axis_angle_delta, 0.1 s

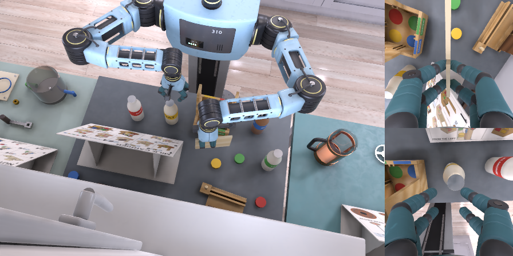R 282 -87 206, 1 -1 -100, -1 -100 1, 36, tips 19 -26 131, 19 26 131, -19 26 131, -19 -26 131. L 453 71 238, 1 0 -100, 96 29 1, 0, tips 19 7 130, 19 -9 131, -19 -8 131, -19 7 131. Base. Camera 836 90 1286, -37 -7 -93, -21 98 1

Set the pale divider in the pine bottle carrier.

right position: 0.0 0.0 0.0; index: 0.0 0.0 0.0; middle: 0.0 0.0 0.0
left position: -6.0 -2.5 2.8; rotation: -0.03 0.11 0.99 9.1; thumb: 0.0 -2.5 -1.6; index: 0.0 3.8 -3.0; middle: 0.0 3.8 -3.0; ring: 0.0 -3.6 -2.9
base: 0.0 0.0 0.0
